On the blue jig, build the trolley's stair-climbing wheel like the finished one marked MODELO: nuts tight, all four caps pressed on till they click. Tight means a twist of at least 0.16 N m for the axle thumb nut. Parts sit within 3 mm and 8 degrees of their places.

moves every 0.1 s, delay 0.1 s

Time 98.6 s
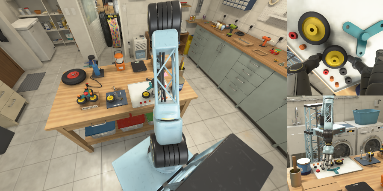C550 R532699429500600500536500593073t500449676i530619662m500545678r470619662e519534365

R500493500i500492506r500492506
R500486499t500516498i500492505r500492505
R499477499i500492505r500492505
R495464499i500492505r500492505
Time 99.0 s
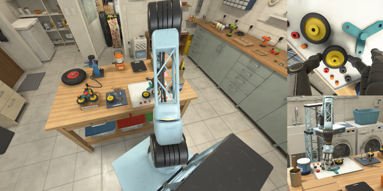C550 R532695428500600500536500593072t500450676i530609669m500546678r470609669e519530361

R489455498i500492505r500492505
R479454496i500492505r500493504
R470458493
R460467491
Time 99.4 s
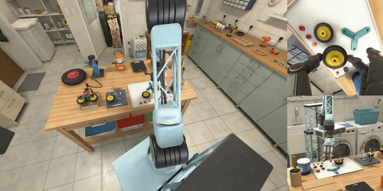C550 R525677427500600501536500593072t500450676i530600675m500546678r470600674e515521348

R454475490i500499500r500498501
R450485490
R448491489
R446497489i500498500r500498500
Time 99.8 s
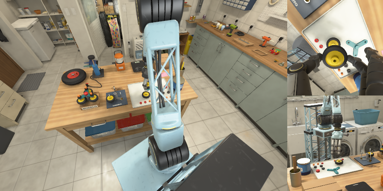C550 R505667423500600500536500593072t500450676i530598675m500546678r470598675e507517339

R446499489
R447500489i500497501r500498501
R448501488
R449501488
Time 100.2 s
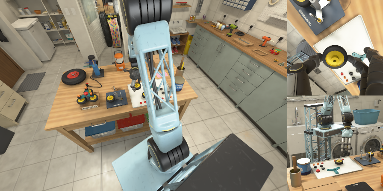C550 R481667418501600500536500593072t500450676i530595676m500546678r470596676e498518336

R450501489
R453501490
R457501491
R465501492
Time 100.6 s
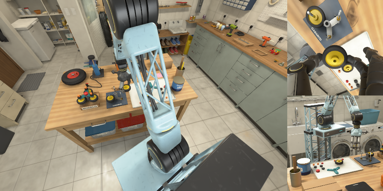C550 R460667414501600500536500593072t500450676i530594676m500546678r470595677e490519335

R475501494
R487500497
R496500500
hold
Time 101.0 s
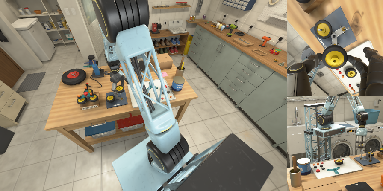C550 R451668412501600500536500593072t500450676i530594676m500545678r470595677e487520334

hold
hold
hold
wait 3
R500505500
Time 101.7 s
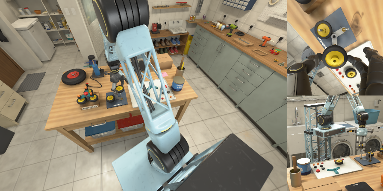C550 R451668412500600500536500593072t500450676i530594676m500545678r470595677e487520334

R501511500
R501513500
R500512500
R500514499
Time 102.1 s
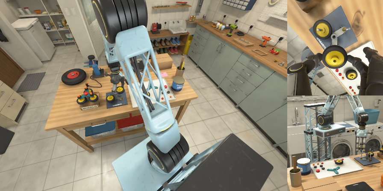C550 R451672412500600500536500593072t500450676i530594676m500545678r470595677e485522337

R500518500
R500525500
R500531500
R500530500
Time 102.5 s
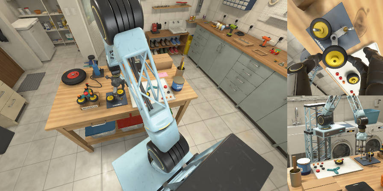C550 R451684412500600500536500593072t500450676i530594676m500546678r470595677e482527343

R501525500
R501517500
R500512500
R500506500
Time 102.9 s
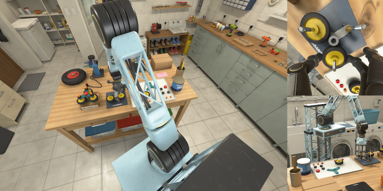C550 R451692412500600500536500593072t500450676i530594676m500545678r470595677e479531347

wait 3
R500500500t500512498m500482497
Rt500504500m500494500
Rt500499500m500501500
hold
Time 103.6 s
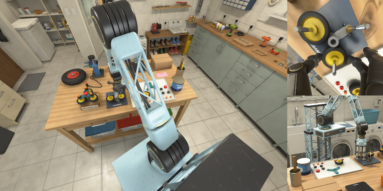C550 R451693412500600500536500593076t500448676i530594676m500547678r470595677e479531347

Rt500499500
Rm500500499
R500498500m500500499
R500489500m500499500
R500477500m500500501
R500463499
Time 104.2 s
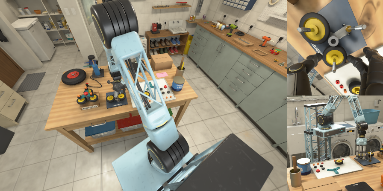C550 R451688412500600500536500593077t500447676i530594676m500547678r470595677e480529345

R502456500t500496500i500509496m500502500r500508496
R513459503500504500500t500492500i500519490m500505500r500517491
R525470506500509500500t500490500i500520489m500508500r500521487
R538487508499513500500t500492500i500516489m500508500r500518487
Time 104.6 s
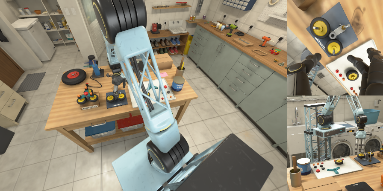C550 R456671413500600501542499591087t500441676i530611668m500552678r470612668e488521336

R546501509499516500500i500511491m500505500
R549508510500518500500i500505496r500508493
R550510510500518499500t500501499i500506495r500508493
R549511509500517499500
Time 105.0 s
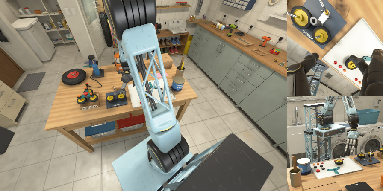C550 R477673417500600500563500577097t500437676i530619662m500557678r470617663e493520339

R548512510500516500500t500502500i500505496r500507494
R547513510500516500500t500502500i500505496r500503497
R544515509500515500500t500503500i500505496r500505496
R539518508500514499500r500505496
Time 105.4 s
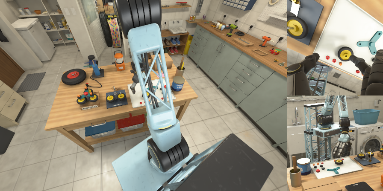C550 R497679421499600500580501560094t500439676i530623658m500557678r470620662e498522345

R534520507500512499500r500505496
R523520504500508500500r500503497
R512518502501504500500
R504511501r500502498
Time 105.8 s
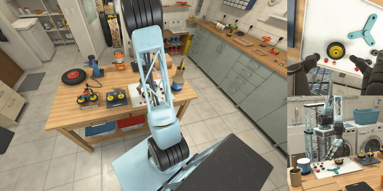C550 R508688423499600500587501549093t500440676i530625657m500557678r470622659e500527352

R500504500
hold
hold
hold
hold
